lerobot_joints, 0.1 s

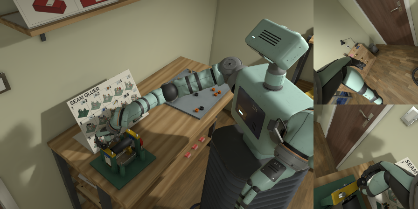R joints 67 25 -44 61 55 -99 97, 659 -159 158, 0 1 -100, 88 -47 0, 17, tips 9 26 104, 21 56 105, 5 56 105. L joints 116 119 -70 128 137 -115 92, 318 393 475, 0 0 -100, -94 -34 0, 81, tips 13 10 103, 18 -89 104, 3 -90 105. Torso joints 309. Base. Camera 608 659 992, -18 -77 -61, -97 23 0
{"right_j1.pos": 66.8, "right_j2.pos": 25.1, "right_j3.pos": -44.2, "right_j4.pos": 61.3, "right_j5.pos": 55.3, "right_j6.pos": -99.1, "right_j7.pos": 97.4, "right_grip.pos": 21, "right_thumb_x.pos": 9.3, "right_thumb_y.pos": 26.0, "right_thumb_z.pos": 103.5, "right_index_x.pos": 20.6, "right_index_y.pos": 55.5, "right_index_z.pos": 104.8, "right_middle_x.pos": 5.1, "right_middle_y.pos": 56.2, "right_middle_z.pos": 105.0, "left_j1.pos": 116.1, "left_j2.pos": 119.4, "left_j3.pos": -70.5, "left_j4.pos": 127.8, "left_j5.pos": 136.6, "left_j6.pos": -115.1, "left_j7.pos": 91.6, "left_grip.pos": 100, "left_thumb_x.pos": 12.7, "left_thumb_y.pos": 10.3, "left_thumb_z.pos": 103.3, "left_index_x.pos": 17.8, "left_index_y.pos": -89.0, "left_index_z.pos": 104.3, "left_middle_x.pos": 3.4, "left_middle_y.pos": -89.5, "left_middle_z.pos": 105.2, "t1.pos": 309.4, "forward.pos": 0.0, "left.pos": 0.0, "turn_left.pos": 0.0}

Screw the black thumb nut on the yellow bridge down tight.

{"right_j1.pos": 68.0, "right_j2.pos": 22.3, "right_j3.pos": -43.1, "right_j4.pos": 57.8, "right_j5.pos": 54.7, "right_j6.pos": -105.3, "right_j7.pos": 106.9, "right_grip.pos": 2, "right_thumb_x.pos": 17.3, "right_thumb_y.pos": 54.0, "right_thumb_z.pos": 90.5, "right_index_x.pos": 17.6, "right_index_y.pos": 41.5, "right_index_z.pos": 99.7, "right_middle_x.pos": 4.3, "right_middle_y.pos": 41.2, "right_middle_z.pos": 99.0, "left_j1.pos": 116.2, "left_j2.pos": 119.3, "left_j3.pos": -70.2, "left_j4.pos": 128.0, "left_j5.pos": 136.8, "left_j6.pos": -115.4, "left_j7.pos": 92.0, "left_grip.pos": 100, "left_thumb_x.pos": 12.7, "left_thumb_y.pos": 10.3, "left_thumb_z.pos": 103.3, "left_index_x.pos": 17.8, "left_index_y.pos": -89.0, "left_index_z.pos": 104.3, "left_middle_x.pos": 3.4, "left_middle_y.pos": -89.5, "left_middle_z.pos": 105.2, "t1.pos": 309.5, "forward.pos": 0.0, "left.pos": 0.0, "turn_left.pos": 0.0}
